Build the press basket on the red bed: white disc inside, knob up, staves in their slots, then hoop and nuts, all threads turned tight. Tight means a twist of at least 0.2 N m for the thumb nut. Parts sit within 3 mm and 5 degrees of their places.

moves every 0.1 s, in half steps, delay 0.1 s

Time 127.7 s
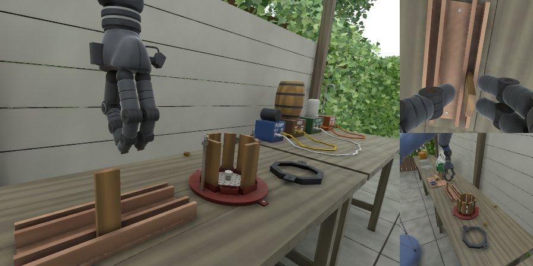C511 R466524341502600501568500426025t500476676i515523678m485523678e550385381

R484508468499508502500e475534514
R492504484
hold
R502498497
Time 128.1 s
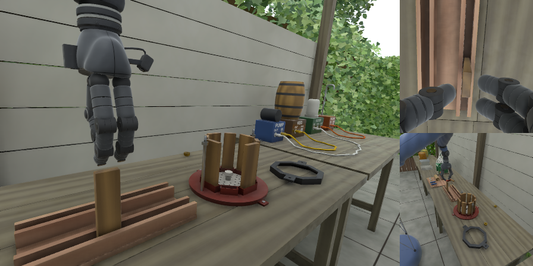C511 R462526336501600501564500423025t500476676i515523678m485523678e546388382

R502498497
R502500497
R501514498t500504499i500497499m500497499
R500528497500502500500t500502500i500499500m500498500
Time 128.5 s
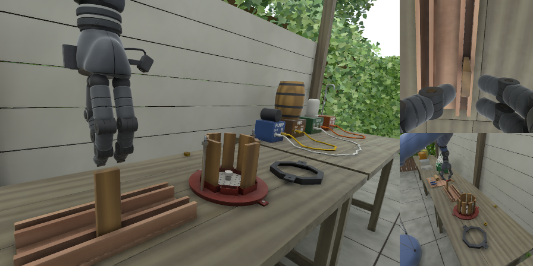C511 R463526336501600501564500423024t500476676i515523678m485523678e546389382

R500532497t500505499i500496499m500496499
R500530497t500502501i500498501m500498501
R502526497502500501500t500503501i500496501m500496501
R502522497t500503501i500496501m500496501
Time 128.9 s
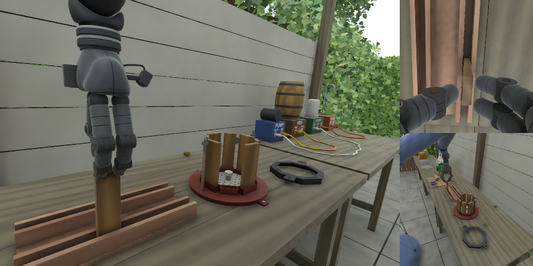C511 R462534336502600501563500423017t500480676i515520678m485519678e542392383

R502510497t500505500i500494500m500494500
Rt500506500i500494500m500494500
Rt500503499i500497499m500497499
R501494498t500513494i500490495m500490495
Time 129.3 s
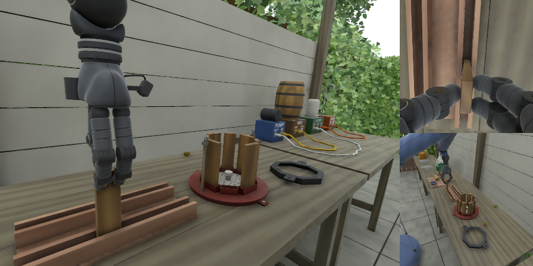C511 R463536336501600501563500423010t500483678i515516679m485515679e542393383

R501476498t500523488i500482491m500482491
R501452498t500528484i500478489m500478489
R510432503500504500500t500527486e538480503
R526428515500510500500t500527486i500478490m500478490e554484511
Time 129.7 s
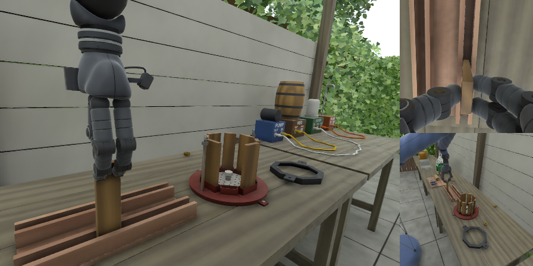C511 R463530336501600501563500422007t500485676i515515678m485514678e547389383

R551454536500518500500e576502529
R573484552500524500500e589524544
R583500562498528499500
R582500564498530499500
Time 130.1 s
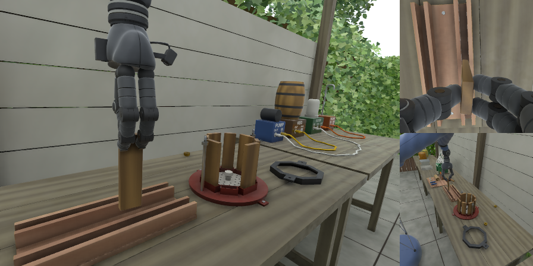C511 R475522345500600500551500414007t500485676i515515678m485514678e567392391

R580498563501530498500
R580498560501528498500
R580498563501530498500e607568540
R581498566501530498500e608576536
